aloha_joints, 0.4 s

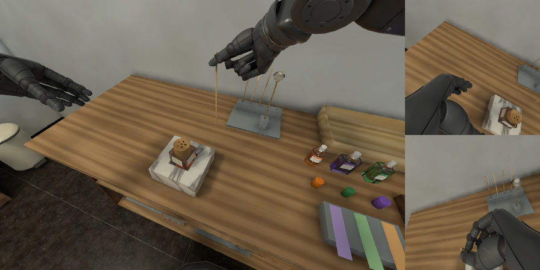R joints 146 42 -107 111 90 -63 143, 533 -77 308, 34 74 -57, 68 -62 -40, 0, tips 18 26 125, 20 38 114, 5 34 93, -10 40 66, -21 40 59. L joints 82 63 -31 108 100 -90 77, 467 238 269, -13 -75 -64, -92 -15 36, 96, tips 15 12 123, 21 -106 124, 4 -106 125, -13 -107 122, -28 -104 102. Torso joints 176. Base. Head -4 36. Camera 166 -6 458, 69 -6 -72, -8 -100 1
[1.432, 1.106, -0.542, 1.882, 1.743, -1.573, 1.346, 1.00, 0.015, 0.012, 0.123, 0.021, -0.106, 0.124, 0.004, -0.106, 0.125, -0.013, -0.107, 0.122, -0.028, -0.104, 0.102, 2.543, 0.733, -1.867, 1.940, 1.574, -1.092, 2.489, 0.00, 0.018, 0.026, 0.125, 0.020, 0.038, 0.114, 0.005, 0.034, 0.093, -0.010, 0.040, 0.066, -0.021, 0.040, 0.059, 0.176, 0.000, 0.000, 0.000, -0.077, 0.632]

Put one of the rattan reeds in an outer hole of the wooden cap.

[1.432, 1.106, -0.542, 1.882, 1.743, -1.573, 1.346, 1.00, 0.015, 0.012, 0.123, 0.021, -0.106, 0.124, 0.004, -0.106, 0.125, -0.013, -0.107, 0.122, -0.028, -0.104, 0.102, 2.493, 0.502, -1.772, 1.858, 1.618, -1.050, 2.523, 0.00, 0.018, 0.031, 0.124, 0.019, 0.036, 0.112, 0.005, 0.034, 0.094, -0.010, 0.040, 0.066, -0.021, 0.040, 0.059, 0.176, 0.000, 0.000, 0.000, -0.077, 0.632]
